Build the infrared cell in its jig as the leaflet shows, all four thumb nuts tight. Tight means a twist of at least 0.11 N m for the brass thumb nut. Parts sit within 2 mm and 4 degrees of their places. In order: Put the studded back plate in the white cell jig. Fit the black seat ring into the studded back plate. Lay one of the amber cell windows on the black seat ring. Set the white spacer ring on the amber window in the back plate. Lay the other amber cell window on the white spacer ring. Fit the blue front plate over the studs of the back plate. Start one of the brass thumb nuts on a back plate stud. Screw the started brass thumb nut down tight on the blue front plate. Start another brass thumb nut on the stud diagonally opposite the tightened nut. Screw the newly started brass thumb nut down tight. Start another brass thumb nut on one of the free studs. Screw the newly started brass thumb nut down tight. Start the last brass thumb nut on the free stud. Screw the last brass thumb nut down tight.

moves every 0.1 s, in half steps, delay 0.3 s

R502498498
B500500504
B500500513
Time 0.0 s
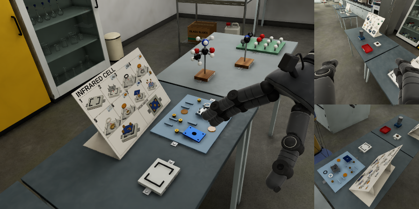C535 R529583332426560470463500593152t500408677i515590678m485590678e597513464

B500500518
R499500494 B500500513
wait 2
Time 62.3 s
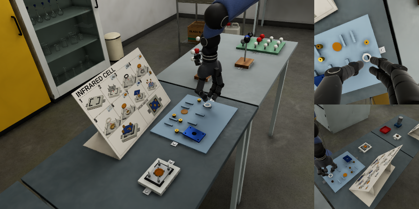C535 R541656482500600500585500552014t500481676i515518678m485518678e635524515

R496514503
R497522505
R498528502
R500526500
R500518498
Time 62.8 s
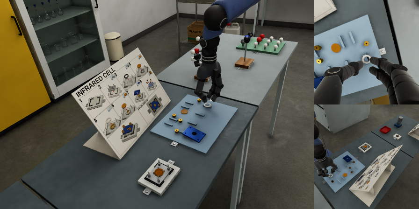C535 R540659483500600500585500552014t500481676i515518678m485518678e634526515

R502508498
hold
R502498498
hold
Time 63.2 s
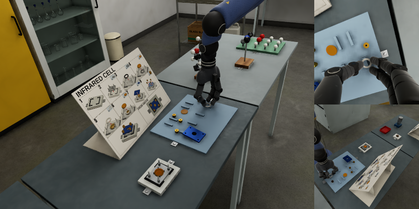C535 R540664484500600500585500552014t500481676i515518678m485518678e633529516

hold
hold
hold
R499496496
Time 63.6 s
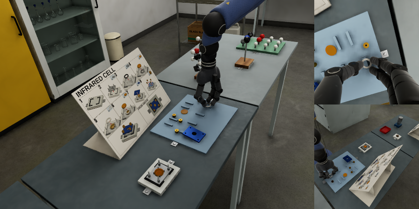C535 R540664484500600500585500552014t500481676i515518678m485518678e633529516

hold
hold
hold
Rt500505500i500496500m500495500
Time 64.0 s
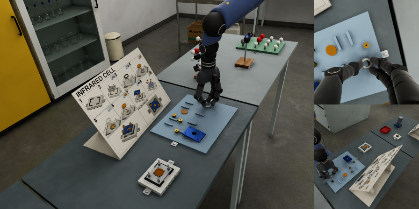C535 R540664483500600500585500552014t500481676i515518678m485518678e633529516

hold
Ri500495500m500494500
Rt500505500i500495500m500494500
Ri500495500m500494500
Rt500499500i500495500m500499499
Ri500494500
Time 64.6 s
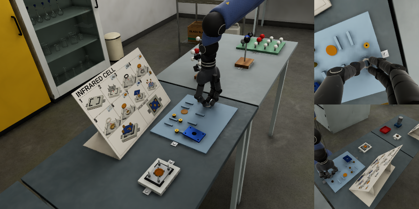C535 R540664483500600500585500552005t500486676i515514678m485513679e633529516

Rt500504499i500497499m500495498
Rt500508498i500496498m500493498
hold
R502496498
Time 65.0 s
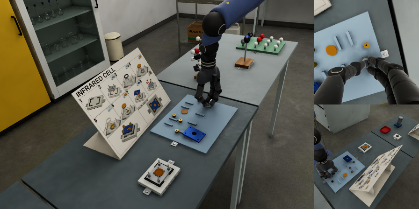C535 R540664484500600500585500552004t500485677i515511679m485513679e633529516

R502494498e497498496
R502484498
R499472496
R499464496
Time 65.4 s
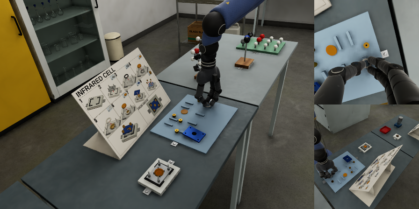C535 R540664484500600500585500552003t500487677i515512679m485513679e633529516

R502464498
R502470498
R500480498
R500490498
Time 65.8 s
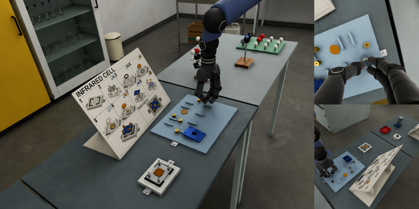C535 R540659483500600500585500552003t500486678i515512679m485512679e634526515

hold
hold
hold
R501492494503502505500
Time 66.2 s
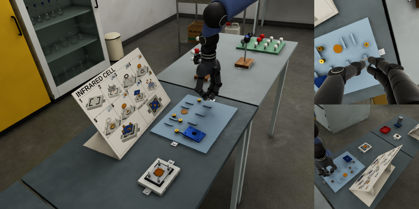C535 R540655484500600500585500552003t500486678i515512679m485512679e635523515

R500486490507506513500
R494476479512514528500
R486468464515520544500e546494525
R478462443514524554500e539498522
R468462425508526560500e519508514
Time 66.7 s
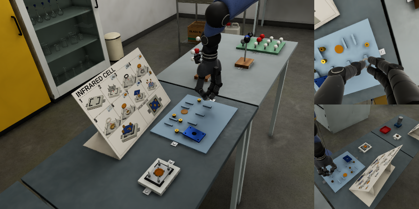C535 R539654483496600502586502551003t500486678i515512679m485512679e637523516

R454464408500526559500e492516502
R443470395493524555500e465526491
R437480387484522540500e442528477
R435490385477520525500e430530468
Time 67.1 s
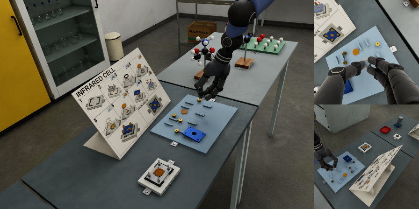C535 R534647472461591515588531537003t500486678i515512679m485512679e644521519

R432496383472518514500e424530459
R435498385470518511500e425532456
R435496385469518509500e427534454
R433496385469518507500e428536452
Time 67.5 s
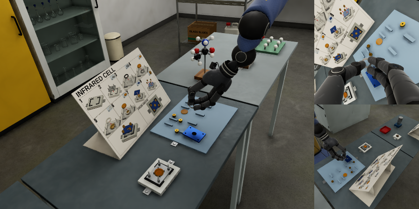C535 R518643446438577514579560514003t500486678i515512679m485512679e627526511

R433498385469518507500e430538449
R435498387470518504500e431538445
R438500390472520494500e429534435
R439502396473520479500e426528422
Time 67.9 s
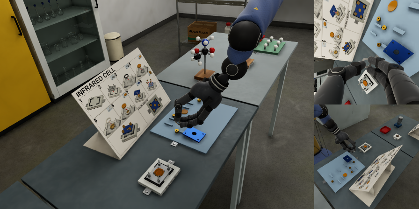C535 R503643421436577506576564488003t500486678i515512679m485512679e611532499

R445510412478522462500e422520404
R453518430483524448500
R465522450490526443500
R479526468496524444500
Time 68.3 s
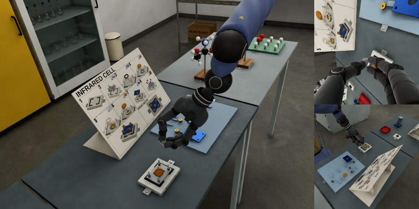C535 R492643401442581500577555467003t500486678i515512679m485512679e599536486

R488528480500518451500e440508370
R494530489502512459500e452490369
R497518496502508473500e469486400
R502510498e483496446
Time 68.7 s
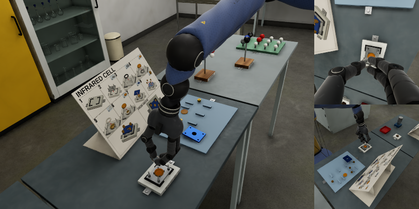C535 R484649390478598499584518448003t500486678i515512679m485512679e582540461

R502502502502500498500e494500479
Re496502489
hold
hold
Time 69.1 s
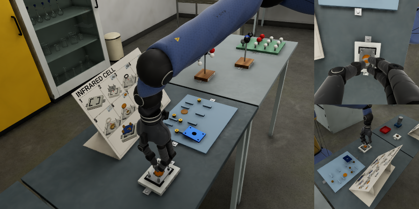C535 R484654388500600501582501443003t500486678i515512679m485512679e576538441

hold
hold
hold
hold
hold
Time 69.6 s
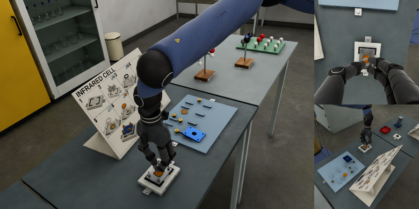C535 R484654389500600501582501443003t500486678i515512679m485512679e576537440

hold
hold
R502498500
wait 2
R502500500
R502504500
R504512499500502500500
R504518499
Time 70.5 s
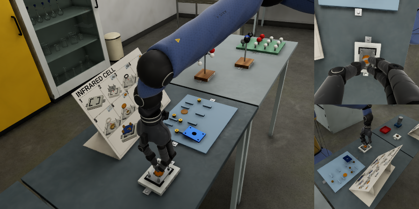C535 R484654389500600501582501443003t500486678i515512679m485512679e576537441

R502520500
R502518498
R502514498
R502508498
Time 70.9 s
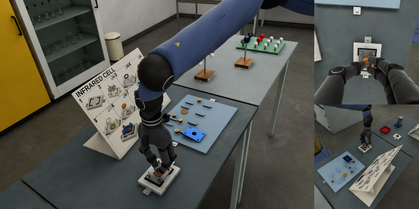C535 R484658389500600501582501443003t500486678i515512679m485512679e576539441

hold
hold
hold
hold
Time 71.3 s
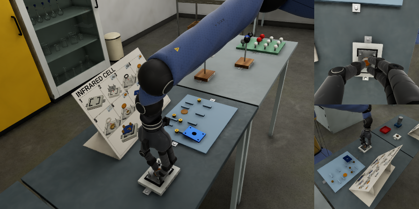C535 R484660389500600501582501443003t500486678i515512679m485511679e575541441

hold
hold
hold
R504498497500502500500
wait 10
R501498496500498502500
R503498495
hold
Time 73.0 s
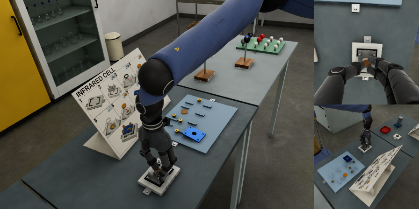C535 R484660389500600501581501442003t500486678i515512679m485511679e575541441

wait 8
Rt500506497i500497498m500495498
Rt500502498i500500499m500500499
Rt500497498i500505499m500505499
Rt500495499i500506500m500507500
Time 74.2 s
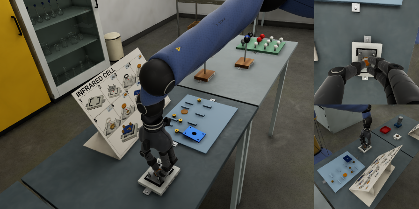C535 R484660388499600501582501443003t500486678i515512679m485511679e575541442

Rt500495500i500506500m500507500
Ri500505501m500506501
R500494498t500499500i500502500m500502500
R500490498
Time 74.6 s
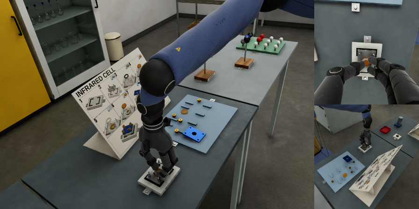C535 R484660388499600501582501443008t500484676i515514677m485513677e575541442

R502480498i500499500m500499500
R502468500
R502466500
R502474498
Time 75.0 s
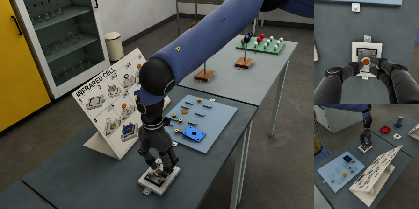C535 R484660388499600501582501443015t500481676i515518678m485518678e575541442

R502486498
hold
hold
hold
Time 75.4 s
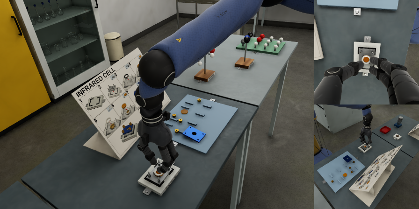C535 R484654388499600501582501443014t500481676i515517678m485518678e576537442

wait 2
R505494503499500506500
R506488509499498515500e517486543
R513482524500498529500e537468580
R520476535498500541500e554466611
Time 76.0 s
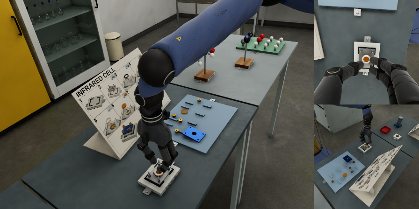C535 R484653389498600501582503443014t500481676i515517678m485518678e577537444

R525472552498500547500
R531470571501498551500
R537472586502498551500
R542472602506500550500e592494628
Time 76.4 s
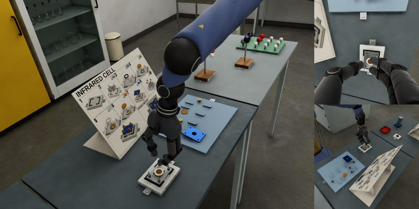C535 R486650394475597501580521443014t500481676i515517678m485518678e584530458

R544478613509500543500e591498614
R543486618512502526500e583500595
R542492620512502510500e573500575
R540496620513502501500e568496561
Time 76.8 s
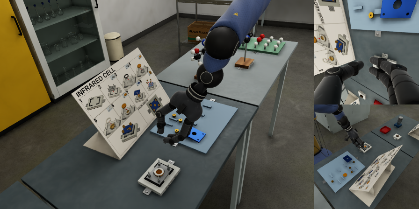C535 R494643418439579504565553446014t500481676i515517678m485518678e607526492

R540498620513504495500e565494554
R539500618509504484500e556490541
R535504615504502471500e543488528
R528516604498502453500e516492509
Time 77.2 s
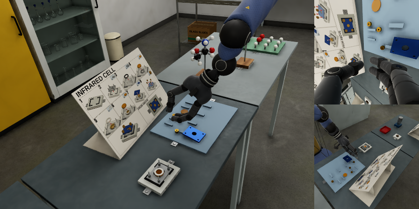C535 R502643442436576511562560449014t500481676i515517678m485518678e619525504

R522528587492500442500e483502487
R513536563487500439500e452510467
R506540538484500442500e428522452
R499540516485500450500
